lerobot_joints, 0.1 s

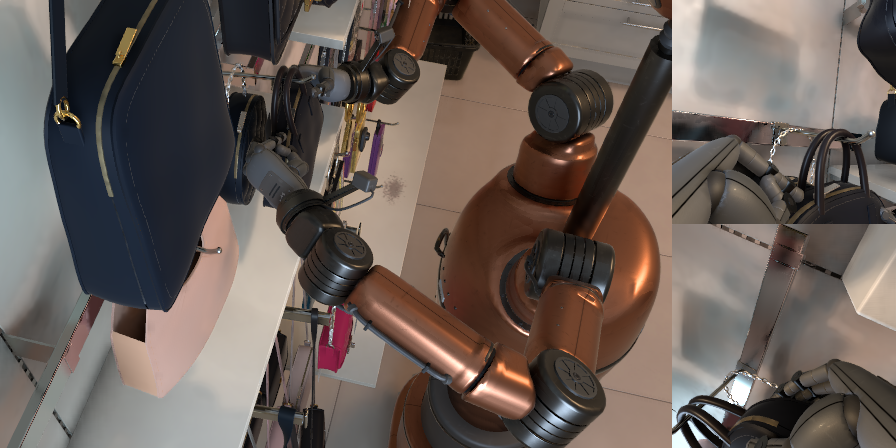R joints 39 64 87 127 -9 -44 39, 471 71 1178, 12 88 46, 99 -11 -5, 30, tips 15 13 105, 20 54 105, 4 57 105, -10 60 102. L joints -96 -45 -71 99 1 34 -2, 467 193 1210, 8 -93 -36, -91 8 -41, 0, tips 17 -37 67, 15 -39 104, 5 -36 63, -9 -34 55. Torso joints 518. Camera 301 874 2023, 7 -57 -82, -98 -17 3
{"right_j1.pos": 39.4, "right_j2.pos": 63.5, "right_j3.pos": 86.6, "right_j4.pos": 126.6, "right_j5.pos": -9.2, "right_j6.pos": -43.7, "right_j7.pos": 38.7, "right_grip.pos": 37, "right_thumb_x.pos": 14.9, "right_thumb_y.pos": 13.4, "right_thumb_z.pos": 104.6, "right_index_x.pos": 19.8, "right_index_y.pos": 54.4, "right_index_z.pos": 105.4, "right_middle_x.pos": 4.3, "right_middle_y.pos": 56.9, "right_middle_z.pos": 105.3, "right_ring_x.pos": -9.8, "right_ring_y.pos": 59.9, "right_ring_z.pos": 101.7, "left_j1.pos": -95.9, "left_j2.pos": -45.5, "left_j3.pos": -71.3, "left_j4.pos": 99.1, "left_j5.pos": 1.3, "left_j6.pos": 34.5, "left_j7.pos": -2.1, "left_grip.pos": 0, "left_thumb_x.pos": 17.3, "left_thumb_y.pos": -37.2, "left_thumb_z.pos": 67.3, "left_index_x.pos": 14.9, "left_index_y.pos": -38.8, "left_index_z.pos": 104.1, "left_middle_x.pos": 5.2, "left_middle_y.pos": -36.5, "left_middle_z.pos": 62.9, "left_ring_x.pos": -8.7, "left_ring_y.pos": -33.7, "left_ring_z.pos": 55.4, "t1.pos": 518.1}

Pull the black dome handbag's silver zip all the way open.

{"right_j1.pos": 39.6, "right_j2.pos": 63.7, "right_j3.pos": 86.6, "right_j4.pos": 126.7, "right_j5.pos": -9.4, "right_j6.pos": -43.6, "right_j7.pos": 38.8, "right_grip.pos": 19, "right_thumb_x.pos": 14.9, "right_thumb_y.pos": 47.4, "right_thumb_z.pos": 93.6, "right_index_x.pos": 16.8, "right_index_y.pos": 33.3, "right_index_z.pos": 97.4, "right_middle_x.pos": 4.1, "right_middle_y.pos": 46.4, "right_middle_z.pos": 101.2, "right_ring_x.pos": -9.7, "right_ring_y.pos": 56.4, "right_ring_z.pos": 101.0, "left_j1.pos": -96.5, "left_j2.pos": -45.2, "left_j3.pos": -71.7, "left_j4.pos": 99.7, "left_j5.pos": 1.6, "left_j6.pos": 34.5, "left_j7.pos": -1.7, "left_grip.pos": 0, "left_thumb_x.pos": 17.3, "left_thumb_y.pos": -37.3, "left_thumb_z.pos": 67.1, "left_index_x.pos": 14.1, "left_index_y.pos": -39.3, "left_index_z.pos": 104.9, "left_middle_x.pos": 5.2, "left_middle_y.pos": -36.5, "left_middle_z.pos": 62.8, "left_ring_x.pos": -7.9, "left_ring_y.pos": -32.8, "left_ring_z.pos": 55.6, "t1.pos": 518.1}
